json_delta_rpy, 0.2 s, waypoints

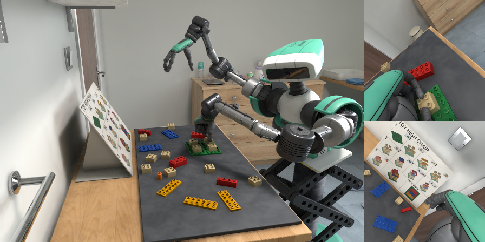R 536 -277 316, 0 -1 -100, 100 0 0, 96, tips 15 -12 123, 21 106 124, 4 106 125, -13 107 122, -28 104 102. L 484 -80 36, 1 0 -100, 20 98 0, 8, tips 18 -31 105, 18 -63 106, 7 -45 63, -10 -43 56, -22 -42 51. Base. Camera 980 948 513, -33 -89 -32, -94 35 -1

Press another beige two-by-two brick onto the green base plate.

{"right": {"position": {"x": 3.2, "y": -0.9, "z": -1.2}, "rotation": {"roll": 0.0, "pitch": 0.2, "yaw": 0.0}, "thumb": {"thumb_x": -0.1, "thumb_y": 0.0, "thumb_z": 0.0}}, "left": {"position": {"x": 2.8, "y": -1.3, "z": -1.4}, "rotation": {"roll": 1.1, "pitch": -0.1, "yaw": 0.0}, "grip": 0.00, "thumb": {"thumb_x": 0.9, "thumb_y": -13.2, "thumb_z": -4.5}, "index": {"index_x": 1.8, "index_y": 12.7, "index_z": -3.6}, "middle": {"middle_x": 0.0, "middle_y": 0.3, "middle_z": 0.1}, "ring": {"ring_x": -0.2, "ring_y": -0.3, "ring_z": -0.2}, "little": {"little_x": 0.4, "little_y": 0.1, "little_z": 0.0}}, "base": {"forward": 0.0, "left": -0.1, "turn_left": 0.0}}
